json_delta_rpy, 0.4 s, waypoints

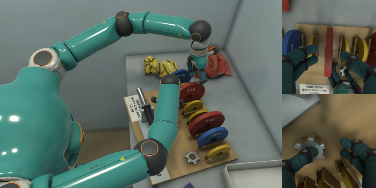R 540 149 38, 15 8 -99, 32 94 12, 39, tips 0 -29 146, 12 28 146, -12 28 146. L 645 223 188, 15 3 -99, 18 -98 -1, 39, tips 0 29 145, 12 -27 146, -12 -27 146. Base. Camera 349 -384 826, 7 65 -76, 99 -12 -1

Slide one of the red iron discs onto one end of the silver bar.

{"right": {"position": {"x": 0.8, "y": -2.2, "z": 19.3}, "rotation": {"roll": 0.0, "pitch": -0.5, "yaw": 0.0}, "thumb": {"thumb_x": 0.0, "thumb_y": 1.0, "thumb_z": -1.0}, "index": {"index_x": 0.0, "index_y": -0.3, "index_z": 0.2}, "middle": {"middle_x": 0.0, "middle_y": -0.1, "middle_z": 0.2}}, "left": {"position": {"x": -0.1, "y": 0.2, "z": 0.0}, "rotation": {"roll": -0.5, "pitch": 0.1, "yaw": 0.5}, "thumb": {"thumb_x": 0.0, "thumb_y": 0.1, "thumb_z": -0.2}, "index": {"index_x": 0.0, "index_y": -0.4, "index_z": 0.1}, "middle": {"middle_x": 0.0, "middle_y": -0.4, "middle_z": 0.1}}, "base": {"forward": 0.1, "left": -0.2, "turn_left": 0.0}}
